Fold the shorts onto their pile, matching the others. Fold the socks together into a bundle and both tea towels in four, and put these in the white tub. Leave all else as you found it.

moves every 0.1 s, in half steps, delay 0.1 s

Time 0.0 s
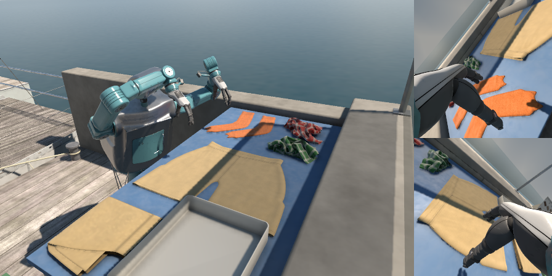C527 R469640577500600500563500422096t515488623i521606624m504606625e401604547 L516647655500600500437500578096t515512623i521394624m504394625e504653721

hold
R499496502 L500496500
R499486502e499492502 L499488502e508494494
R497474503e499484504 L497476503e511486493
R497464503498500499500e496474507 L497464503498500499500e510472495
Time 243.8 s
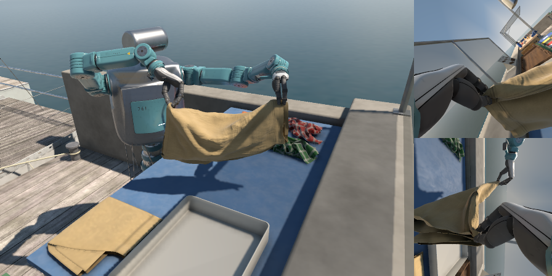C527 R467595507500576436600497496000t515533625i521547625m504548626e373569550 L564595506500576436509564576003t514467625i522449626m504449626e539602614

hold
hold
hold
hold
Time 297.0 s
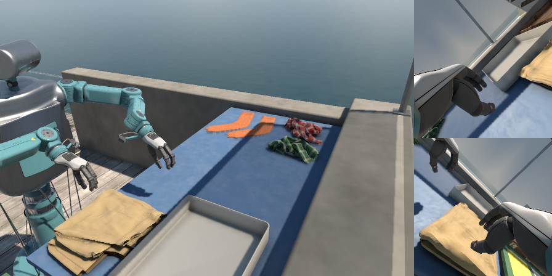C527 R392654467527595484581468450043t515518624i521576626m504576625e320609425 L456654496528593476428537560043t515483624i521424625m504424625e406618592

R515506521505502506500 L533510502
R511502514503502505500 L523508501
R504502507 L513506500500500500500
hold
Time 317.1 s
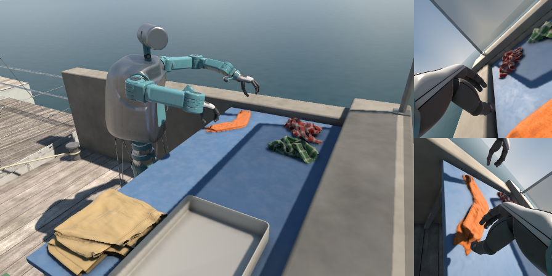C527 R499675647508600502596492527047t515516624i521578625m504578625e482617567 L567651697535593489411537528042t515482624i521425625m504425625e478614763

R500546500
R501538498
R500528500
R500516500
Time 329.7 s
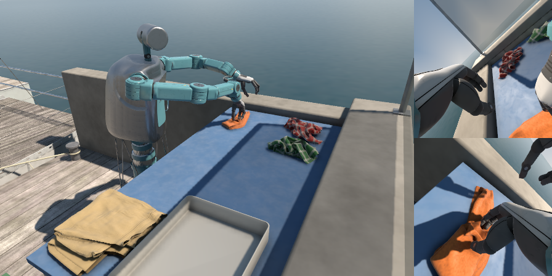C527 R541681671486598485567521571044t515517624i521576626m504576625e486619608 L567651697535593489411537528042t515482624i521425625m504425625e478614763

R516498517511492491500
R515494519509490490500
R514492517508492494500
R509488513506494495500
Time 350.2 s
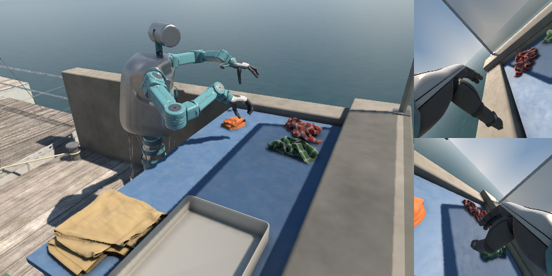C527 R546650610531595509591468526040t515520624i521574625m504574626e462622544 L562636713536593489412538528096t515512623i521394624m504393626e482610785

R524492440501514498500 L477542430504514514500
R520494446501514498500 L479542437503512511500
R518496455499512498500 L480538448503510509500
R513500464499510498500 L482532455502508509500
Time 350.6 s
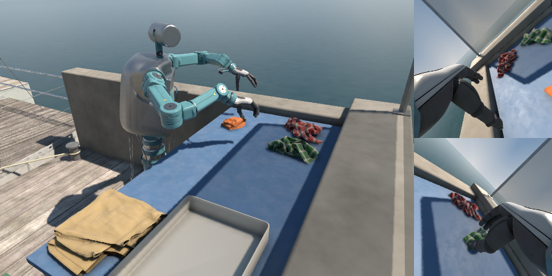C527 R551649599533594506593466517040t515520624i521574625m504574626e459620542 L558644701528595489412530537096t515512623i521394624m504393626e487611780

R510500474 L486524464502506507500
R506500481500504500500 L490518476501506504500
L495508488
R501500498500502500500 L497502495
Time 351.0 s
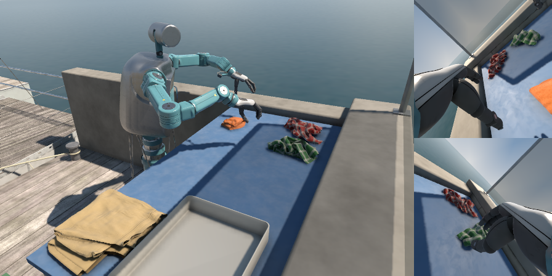C527 R553649594534594505593466513040t515520624i521574625m504574626e458620541 L555649694523597489413526541096t515512623i521394624m504393625e490614776

hold
R500500500
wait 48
L495502496t500492502i500507502m500503500
L490504491502500501500t500486502i500513502m500509500
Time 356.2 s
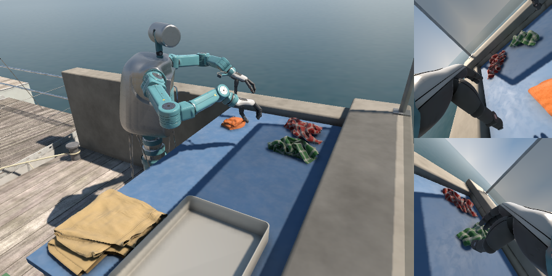C527 R553649594534594504593466513040t515520624i521574625m504574626e458620541 L555649694523597489413526541096t515512623i521394624m504393625e490614775

L486508483501502502500t500484501i500515501m500512500
L481510480501502502500t500488500i500510500m500511500
L476512476503502505500t500490500i500509500m500512500
L471516471503504505500t500495500i500510500m500512500
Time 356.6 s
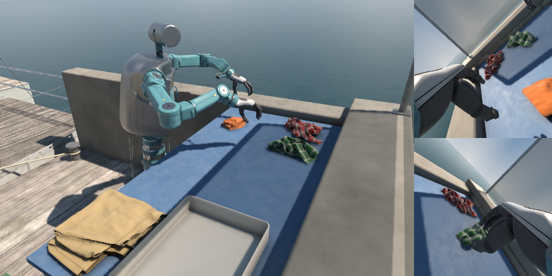C527 R553649594534594504593466513040t515520624i521574625m504574626e458620541 L551651690522597490413524542071t515495625i521411626m504406625e491614774

L469520466503504505500t500494500m500511500e512502481
L465526462503504505500i500502500m500505500e513504477
L463526462503504505500t500497500i500501500m500504500
L465530464505504506500i500503500m500501500
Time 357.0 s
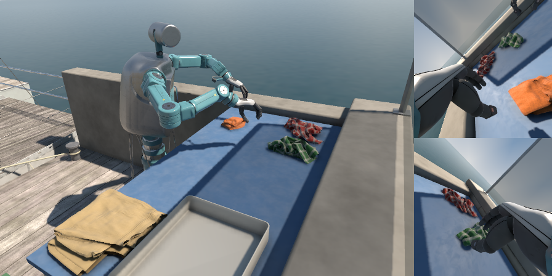C527 R553649594534594504593466513040t515520624i521574625m504574626e458620541 L543656682517598491413519545055t515488625i521419626m504418626e494616768

L467532465505506506500t501492499i500507499m500503499
L467534465502506507500t500499500i500501500m500501500
L467534465502506507500i500498500
L468536467504506507500
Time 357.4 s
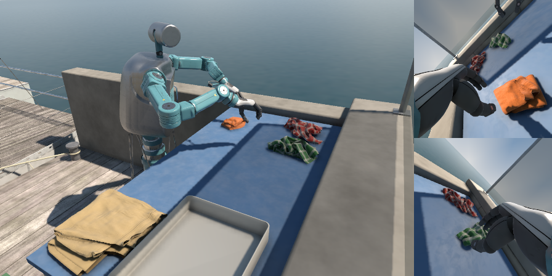C527 R553649594534594504593466513040t515520624i521574625m504574626e458620541 L536663674512599493414514549050t515486624i521422626m504420625e497620763

L469540466504508507500
L470542468504508507500
L478548477505508506500e507516477
L488550486505506506500
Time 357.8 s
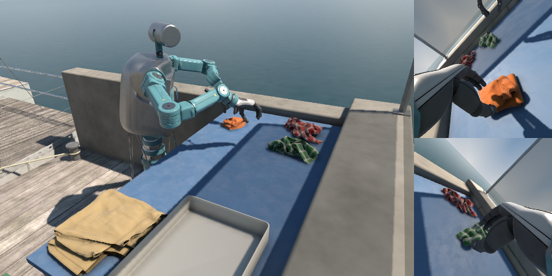C527 R553649594534594504593466513040t515520624i521574625m504574626e458620541 L530671668507600495416509554052t515487625i521420626m504420626e498623758

L495546494503504505500
L498542499503500505500
L500538500
L500534500501500502500
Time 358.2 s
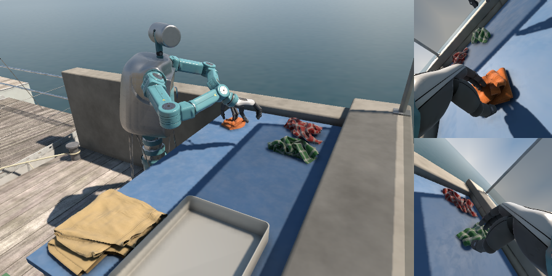C527 R553649594534594504593466513040t515520624i521574625m504574626e458620541 L529680667504600498417504555052t515487625i521420626m504420626e498627755

L500526500
L500520500
hold
Lm500498501
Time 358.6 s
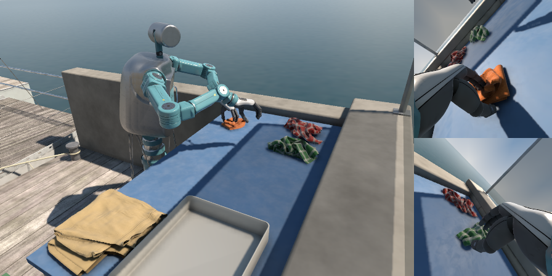C527 R552649594534594504593466513040t515520624i521574625m504574626e458620541 L529684667505600498417505556050t515487625i521421625m504421624e498630755

Li500498500
hold
Lt500497500i500502500m500501501
L499514502t500495500i500505500m500504501
L500514500t500495500
L500514500t500495500i500505500m500504501
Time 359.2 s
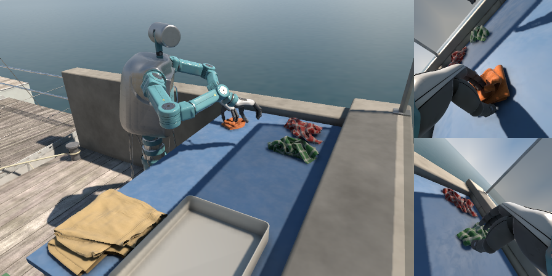C527 R553649594534594504593466513040t515520624i521574625m504574626e458620541 L529684667505600497417506556045t515484625i521423625m504423624e498630755

L499514502t500495500i500505500m500504501
L499514502t500495500i500505500m500504501
L499514502t500496500i500505500m500504501
L499514502t500495500i500505500m500504501
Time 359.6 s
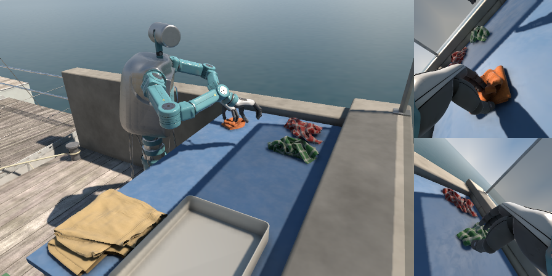C527 R553649594534594504593466513040t515520624i521574625m504574626e458620541 L530684667505600497417506556037t515479625i521427625m504426625e498630754

L499514502t500495500i500505500m500504501
Lt500495500i500506500m500499501
L498516501t500495500i500506500
L499516502t500495500i500507500
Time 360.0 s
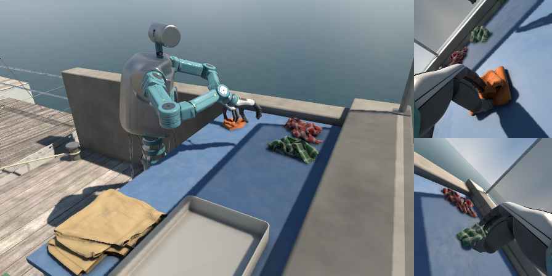C527 R553649594534594504593466513040t515520624i521574625m504574626e458620541 L531684666505600497417506556028t516473625i521430626m504429625e498630754

Lt500495500i500502500
L499516502t500495500m500498501
L499516502t500495500
L499514502t499494499i501501499
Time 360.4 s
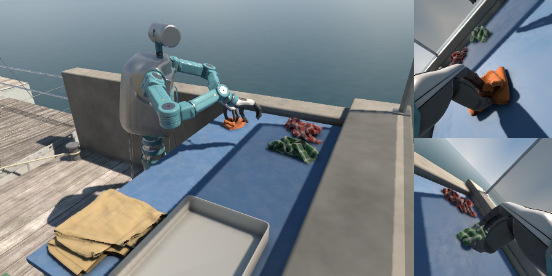C527 R553649594534594504593466513040t515520624i521574625m504574626e458620541 L531684666505600497417506556022t516468625i521432626m504430624e498630753

L500514500t499494499
L502514501t500495500
L502514501t500496500
Lt500496500i500499500
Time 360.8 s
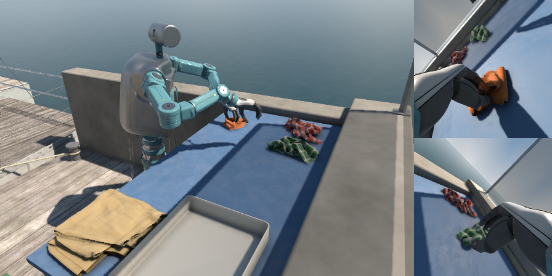C527 R553649594534594504593466513040t515520624i521574625m504574626e458620541 L531684666504600497417505556016t515463625i521432625m504431624e498630753

L502514499t500494499
Lt500493499
L502514499t500493499
Li500498501
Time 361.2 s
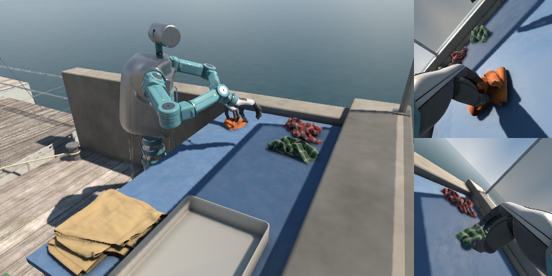C527 R552649594534594504593466513040t515520624i521574625m504574626e458620541 L532684665504600498417505556013t515460625i521432625m504431624e498630752

Lt501486495i500506499m500501501
Lt503474488i500515496m500506499
Lt504466480i499521492m500510497
hold
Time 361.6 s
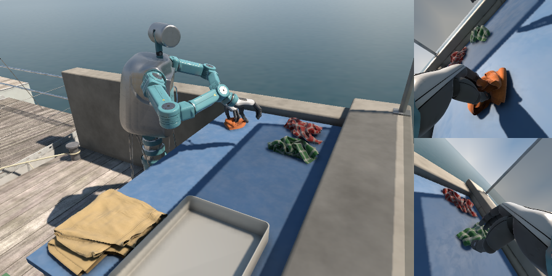C527 R553649594534594504593466513040t515520624i521574625m504574626e458620541 L532684665504600498417505556005t516453623i521434625m504433624e499630752

Lt504471483
hold
Lm501508498
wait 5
L499508504
L499502504
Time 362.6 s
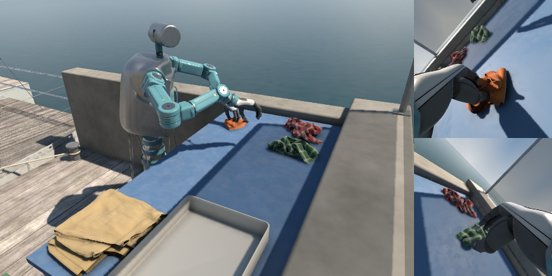C527 R553649594534594504593466513040t515520624i521574625m504574626e458620541 L532684665504600497417505556004t515452623i520434624m504433623e499630752

L499494502
L499486502500500500500e503484503
L502476501499500498500
L504468499497500495500i500520493
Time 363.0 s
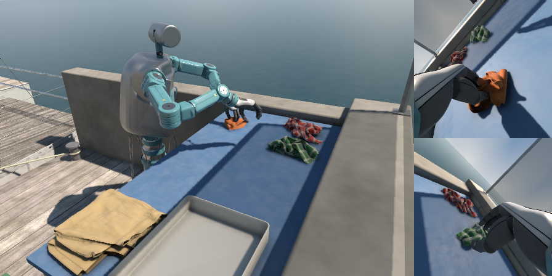C527 R553649594534594504593466513040t515520624i521574625m504574626e458620541 L532682665504600498417505556003t515452623i520434624m504434624e499627753

L505464497495498494500
L505464497494496492500
L505468497494496492500
L505476497494498492500
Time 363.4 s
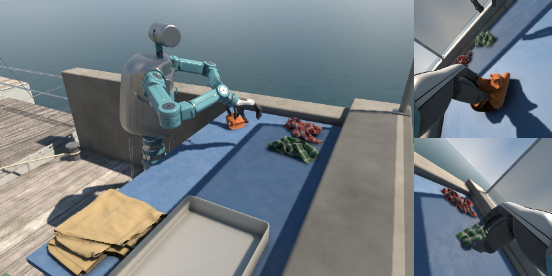C527 R553649594534594504593466513040t515520624i521574625m504574626e458620541 L533675665508600495417510554004t515452623i520434624m504433624e499626754

L503482497495498494500
L502488499497498497500
hold
hold
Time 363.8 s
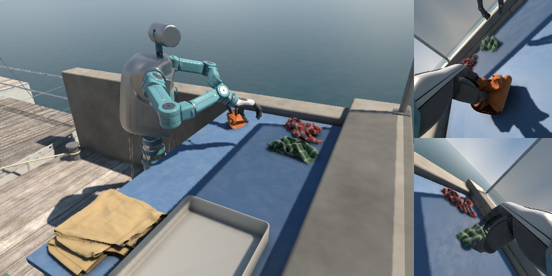C527 R553649594534594504593466513040t515520624i521574625m504574626e458620541 L534671664513599492416515552003t515452623i520434624m504433624e499625754

hold
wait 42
R501498502 L505492497501498498500
R502496507 L510482495501496498500
R503494509 L517472491500494500500
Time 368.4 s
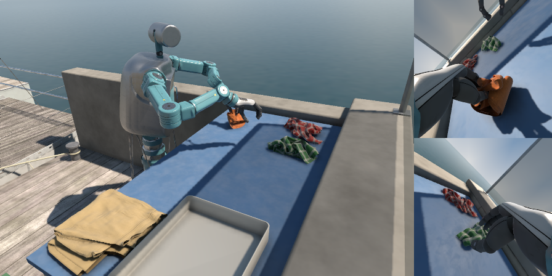C527 R553648594534594504593466513040t515520624i521574625m504574626e458620541 L535669664514599492416516552003t515452623i520434624m504433624e499625754

R504494514500498500500 L524466490500492500500
R506492516 L530458490501490498500
R505490518500496500500 L535454494499486498500e511468478
R506488523 L536452498499484498500
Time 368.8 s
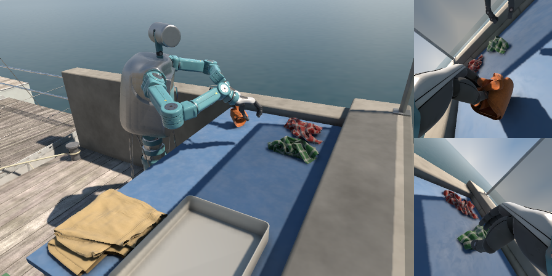C527 R554647597534594505593466515040t515520624i521574625m504574626e461621543 L541660662515599493412517545004t515452623i520434624m504433624e502619749

R505488526500496500500 L536452505499482498500
R505490526502496501500 L532460512500478500500
R505490526502494501500e517496507 L529466521500472500500
R505490525500494500500 L530472532501468498500
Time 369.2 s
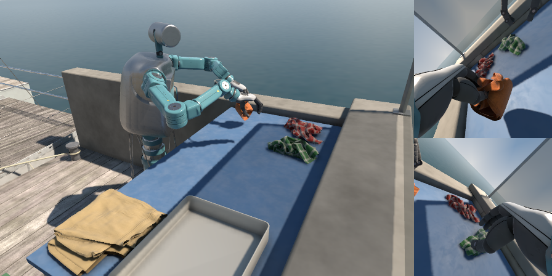C527 R555645602533594506593466517040t515520624i521574625m504574626e464621545 L548653663516599495407517533003t515452623i520434624m504433624e503615747

R505490526500494500500 L535474542501468498500
R503492526500494500500 L539476551500468500500
R501492523500494500500 L541480558500468500500
R502494521500494500500 L540484560500470500500e497486516
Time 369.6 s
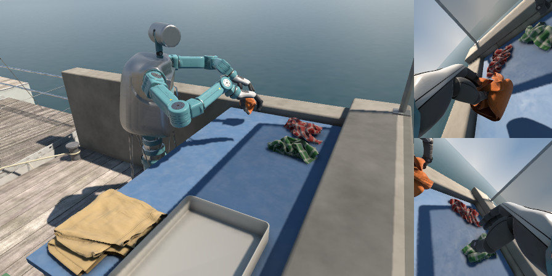C527 R556643608533594508592466522040t515520624i521574625m504574626e468621547 L556647675517598499402517507003t514452622i520434624m504433624e503612748

R501494519 L539488558501474498500e497486516
R500496515500496500500 L533494552501478498500
R500496513 L527498543500482500500
R501498511500498500500 L521498534500486500500
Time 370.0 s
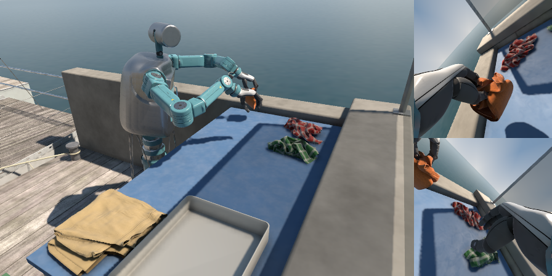C527 R556641612533594509591466524040t515520624i521574625m504574626e470621548 L563645686518598502402518490003t513452622i520434624m504433624e502610751

R500498506500498500500 L515498525500490500500
R499500502 L508500515
hold
R500500500
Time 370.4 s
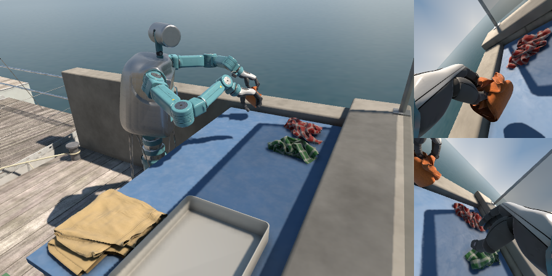C527 R556641613533594509591466525040t515520624i521574625m504574626e471622549 L566645690518598502403518486003t513452622i520434624m504433624e502610752

hold
hold
hold
hold
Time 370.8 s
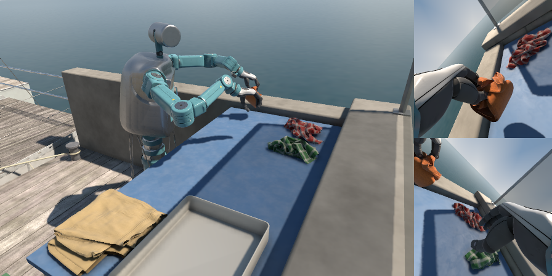C527 R556641613533594509591466525040t515520624i521574625m504574626e471622549 L566645690518598503403518486003t513452622i520434624m504433624e502610752

hold
hold
B500499500
B500498499
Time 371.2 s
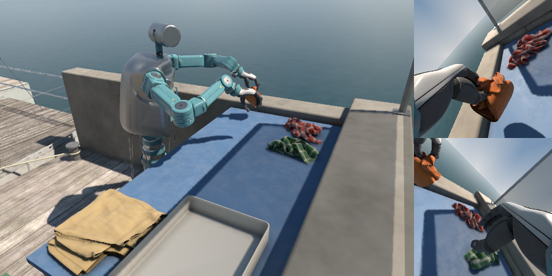C527 R556641613533594509591466525040t515520624i521574625m504574626e471622549 L566645690518598503403518486003t513452622i520434624m504433624e502610752

B500496497
B499495496
B499493496
B500492495
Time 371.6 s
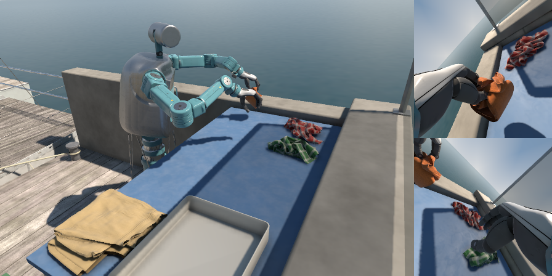C527 R555641609533594509591466524040t515520624i521574625m504574626e469622546 L565645686518598502402518487003t513452622i520434624m504433624e503610748

B500491494
B500491494
B500490494
B499490493
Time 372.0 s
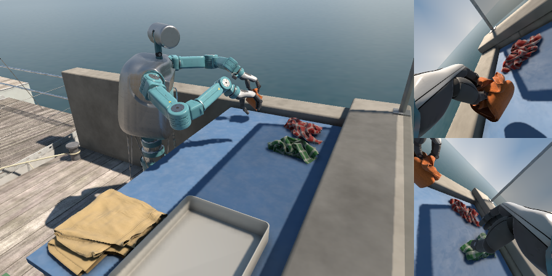C527 R554641603533594508591466523040t515520624i521574625m504574626e468622542 L566645680518598502402518489003t513452622i520434624m504433624e504610744

B499490493
B500491494
B500492495
B500492495
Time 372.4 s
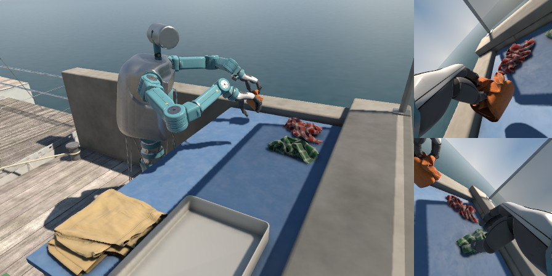C527 R552641596533594508592466521040t515520624i521574625m504574626e465622536 L566645672518598502402518490003t513452622i520434624m504433624e505610738

B500493495
B500495496
L500500500 B499497498
hold
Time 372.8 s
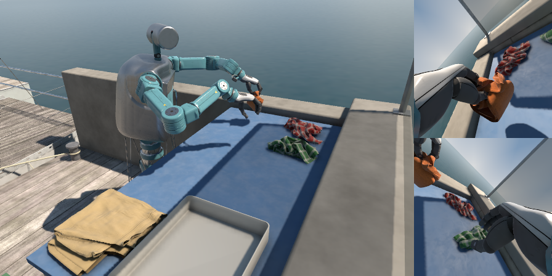C527 R551641591533594507592466519040t515520624i521574625m504574626e463622532 L566645667518598502402518492003t513452622i520434624m504433624e506610733

hold
B500498499
B500496498
B500495496
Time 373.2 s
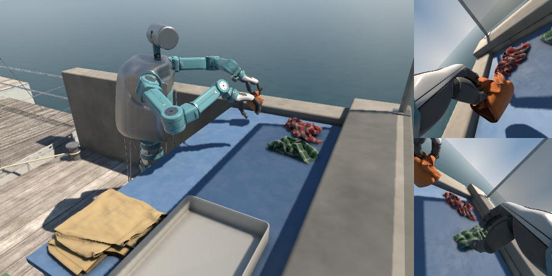C527 R551641590533594507592466519040t515520624i521574625m504574626e462622531 L565645666518598501402518492003t513452622i520434624m504433624e506610732

B500494495
B500492495
B500491495
B500491494
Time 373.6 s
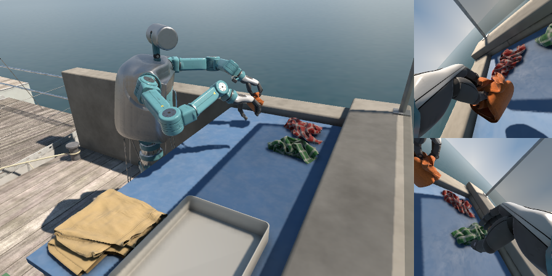C527 R550641585533594507592466518040t515520624i521574625m504574626e460622527 L565645660518598501402518494003t513452622i520434624m504433624e507610727

B499490494
B499490494
B500490493
B500491493
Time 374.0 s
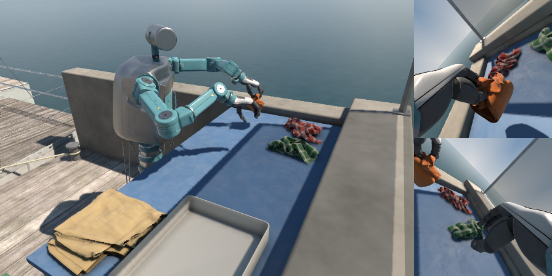C527 R547641577534594506593466516040t515520624i521574625m504574626e457622522 L565645653518598501402518496003t514452622i520434624m504433624e508610721

B500491494
B500492495
B499493496
B499495497
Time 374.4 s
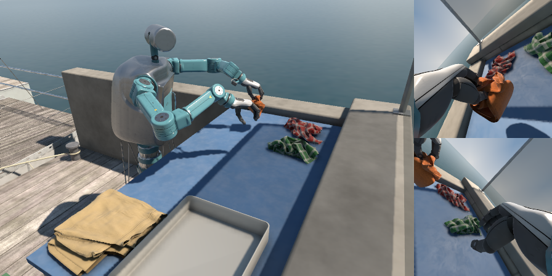C527 R546641572534594506593466515040t515520624i521574625m504574626e455622518 L564645647518598501402518497003t514452622i520434624m504433624e509610716

B500496497
hold
B500498499
B500495497
